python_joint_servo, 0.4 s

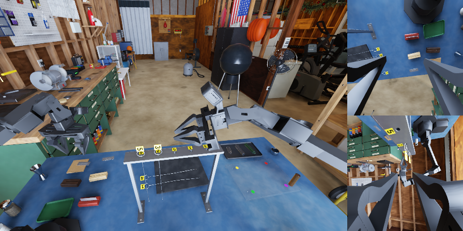R joints 60 0 74 37 48 -39, 239 17 436, 2 92 -38, -100 2 0, 26. L joints 21 -24 96 1 108 20, 262 388 315, 0 -2 -100, 3 100 -2, 66. Head 4 32. Camera -71 6 691, 85 6 -53, 7 -100 0
right.servo_j([1.041, -0.005, 1.287, 0.648, 0.843, -0.678])
right.gripper.move(0.026)
left.servo_j([0.365, -0.424, 1.679, 0.024, 1.878, 0.344])
left.gripper.move(0.066)
head.move(0.071, 0.557)

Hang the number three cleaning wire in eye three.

right.servo_j([1.080, 0.067, 1.268, 0.630, 0.803, -0.678])
